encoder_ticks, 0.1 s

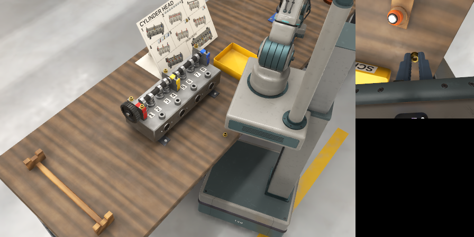R joints 94 32 -1 132 1 16 -9, 28 -361 95, 0 0 -100, -100 -5 0, 12. Torso joints 594. Base. Camera 25 1101 1312, 22 -57 -80, -93 -36 0
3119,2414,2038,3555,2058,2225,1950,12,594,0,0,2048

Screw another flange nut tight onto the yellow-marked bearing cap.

3087,2350,2081,3583,2003,2269,1850,7,593,0,0,2048
